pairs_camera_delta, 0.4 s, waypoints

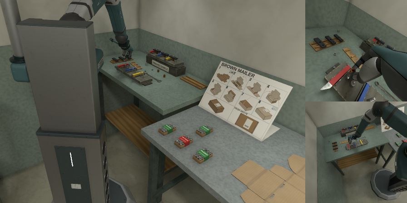R -191 -305 1699, -26 73 63, 60 -39 70, 2, tips 15 34 124, 16 58 125, 7 44 63. Base. Camera 1536, 4 -87 -50

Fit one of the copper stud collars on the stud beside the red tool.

position x=-3 y=+29 z=+15 rotation rx=+1.2 ry=+0.0 rz=-0.4 grip=-2 thumb thumb_x=+1 thumb_y=+11 thumb_z=-3 index index_x=+2 index_y=-10 index_z=-3 middle middle_x=+0 middle_y=+0 middle_z=+0 | base forward=+0 left=+0 turn_left=+0.0
